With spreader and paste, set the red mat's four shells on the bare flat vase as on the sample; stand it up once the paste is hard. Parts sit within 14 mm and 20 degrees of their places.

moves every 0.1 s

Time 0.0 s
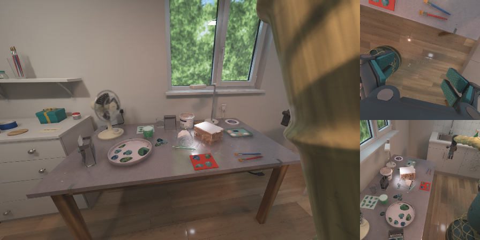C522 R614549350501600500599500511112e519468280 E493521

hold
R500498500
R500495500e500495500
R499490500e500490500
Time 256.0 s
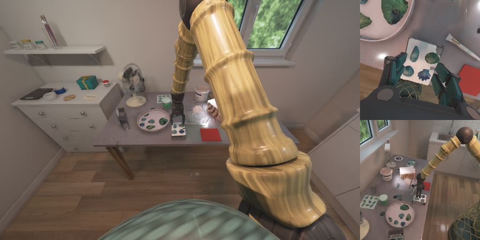C543 R493654414500600500600500506070e510497349 E476542

hold
hold
hold
hold
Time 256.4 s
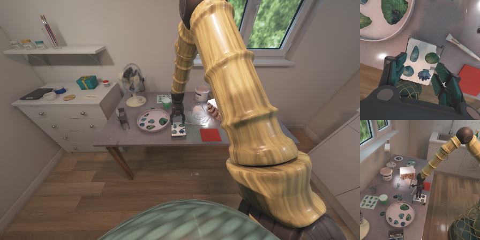C543 R493654414500600500600500506070e510497349 E476542

hold
hold
hold
hold
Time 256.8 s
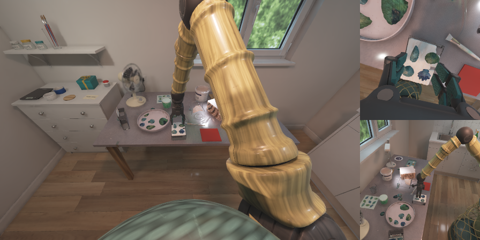C543 R493654414500600500600500506070e510497349 E476542

hold
hold
hold
hold
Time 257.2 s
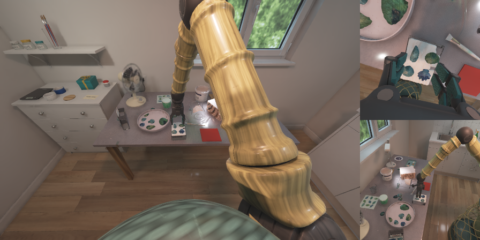C543 R493654414500600500600500506070e510497349 E476542

hold
hold
hold
hold
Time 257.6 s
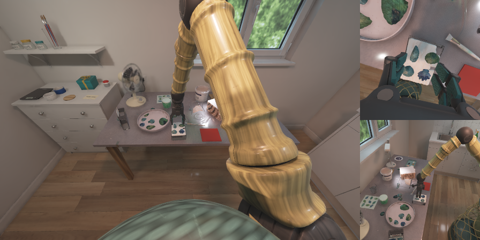C543 R493654414500600500600500506070e510497349 E476542

hold
hold
hold
hold
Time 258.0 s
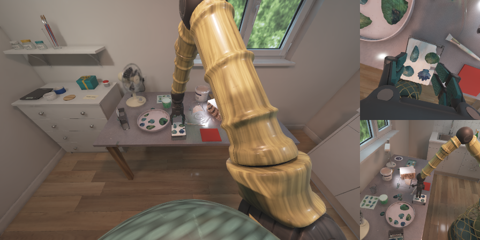C543 R493654414500600500600500506070e510497349 E476542

hold
hold
hold
hold
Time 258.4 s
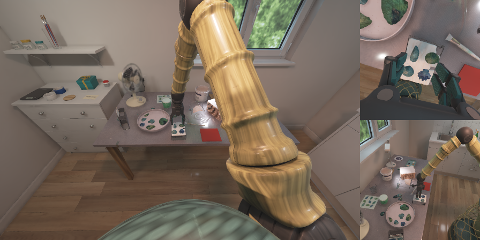C543 R493654414500600500600500506070e510497349 E476542

hold
hold
hold
hold
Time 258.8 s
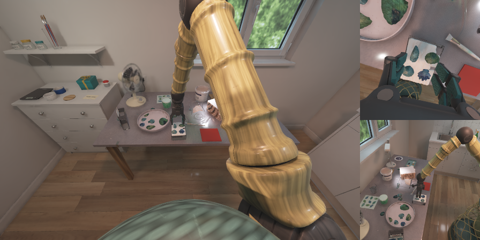C543 R493654414500600500600500506070e510497349 E476542

hold
hold
hold
hold
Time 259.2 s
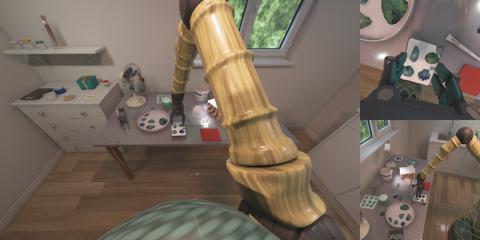C543 R493654414500600500600500506070e510497349 E476542

hold
hold
hold
hold
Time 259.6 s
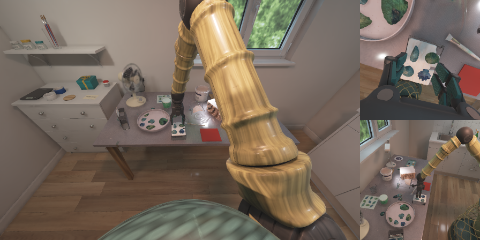C543 R493654414500600500600500506070e510497349 E476542

hold
hold
hold
hold
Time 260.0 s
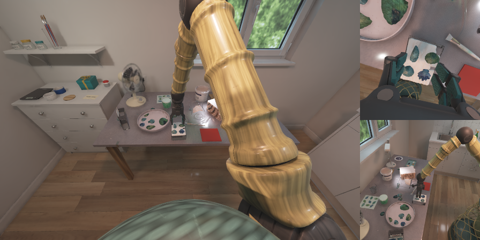C543 R493654414500600500600500506070e510497349 E476542

hold
hold
hold
hold
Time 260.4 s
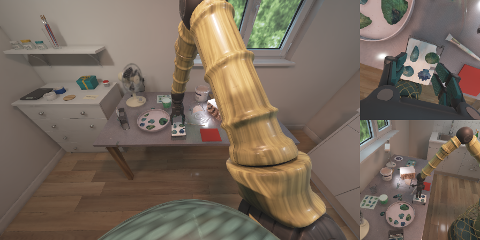C543 R493654414500600500600500506070e510497349 E476542

hold
hold
hold
hold
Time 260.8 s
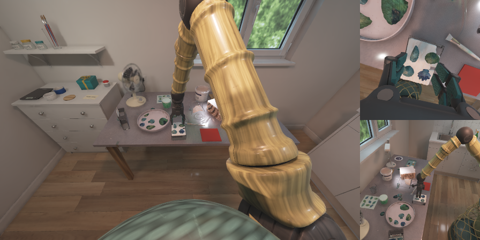C543 R493654414500600500600500506070e510497349 E476542

hold
hold
hold
hold
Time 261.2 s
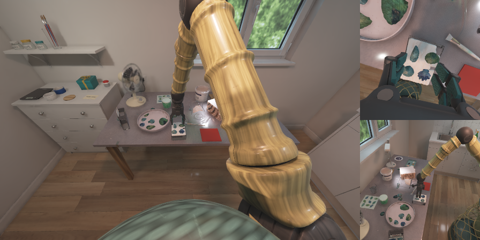C543 R493654414500600500600500506070e510497349 E476542

hold
hold
hold
hold
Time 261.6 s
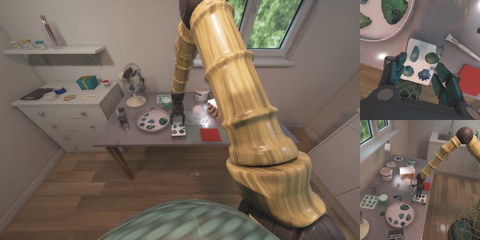C543 R493654414500600500600500506070e510497349 E476542

hold
hold
hold
hold
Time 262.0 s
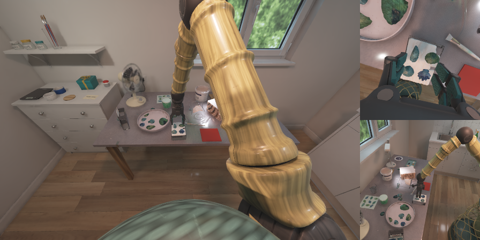C543 R493654414500600500600500506070e510497349 E476542

hold
hold
hold
hold
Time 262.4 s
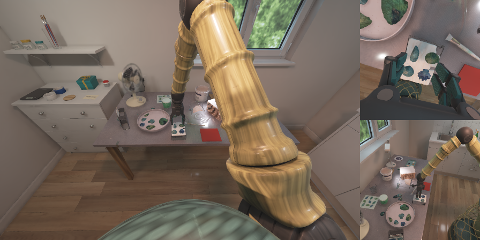C543 R493654414500600500600500506070e510497349 E476542

hold
hold
hold
hold
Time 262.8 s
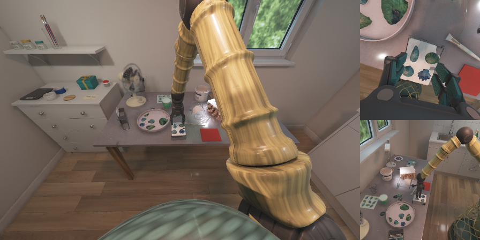C543 R493654414500600500600500506070e510497349 E476542

hold
hold
hold
hold
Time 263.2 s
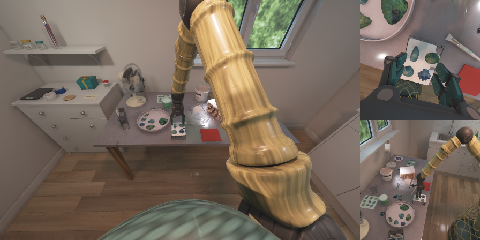C543 R493654414500600500600500506070e510497349 E476542

hold
hold
hold
hold
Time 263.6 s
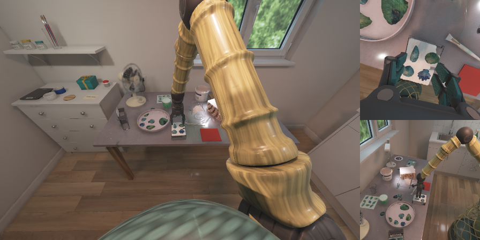C543 R493654414500600500600500506070e510497349 E476542

hold
hold
hold
hold
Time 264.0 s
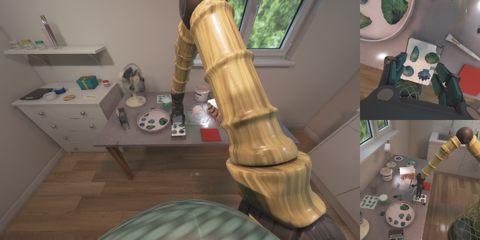C543 R493654414500600500600500506070e510497349 E476542

hold
hold
hold
hold
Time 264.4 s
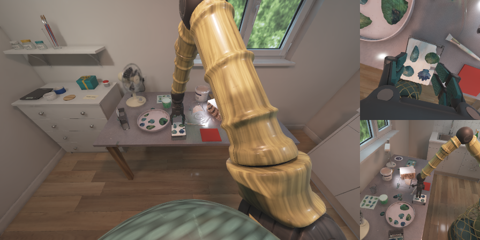C543 R493654414500600500600500506070e510497349 E476542

hold
hold
hold
hold
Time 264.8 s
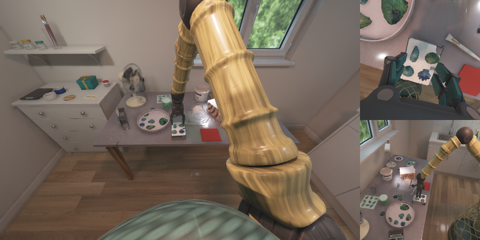C543 R493654414500600500600500506070e510497349 E476542

hold
hold
hold
hold
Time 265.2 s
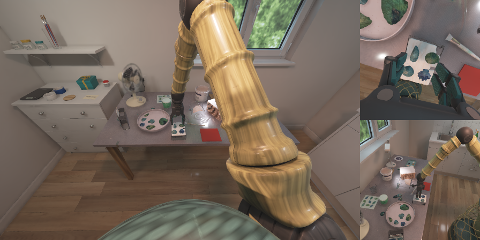C543 R493654414500600500600500506070e510497349 E476542

hold
hold
hold
hold
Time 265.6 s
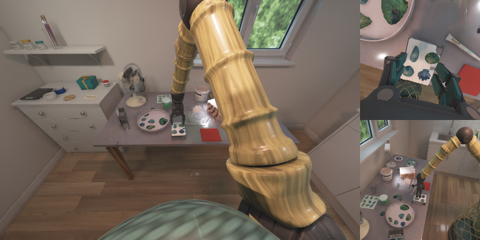C543 R493654414500600500600500506070e510497349 E476542

hold
hold
hold
hold
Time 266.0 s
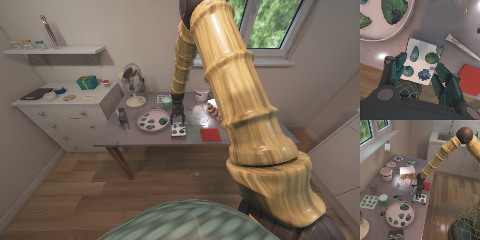C543 R493654414500600500600500506070e510497349 E476542

hold
hold
hold
hold
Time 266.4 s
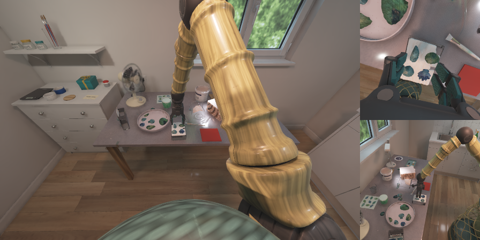C543 R493654414500600500600500506070e510497349 E476542

hold
hold
hold
hold
